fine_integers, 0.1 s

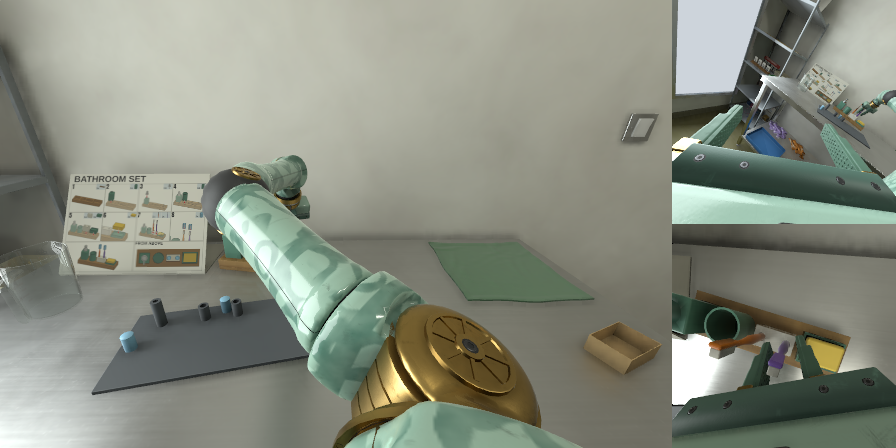R 443 -744 112, 21 -28 -94, -81 -58 0, 33. L 365 380 193, 74 -66 -12, -62 -74 26, 110. Base. Head -75 23. Camera 118 -90 445, 24 -89 -38, -96 -26 0
44276,-74368,11191,26175,-13428,4809,3286,36464,38040,19314,19144,-4466,15349,11000,0,0,0,-13035,3947

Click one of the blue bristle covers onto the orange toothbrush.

44323,-74350,14942,26170,-13417,4814,3286,36440,38062,19317,19141,-4466,15351,11000,7,11,0,-13031,3948
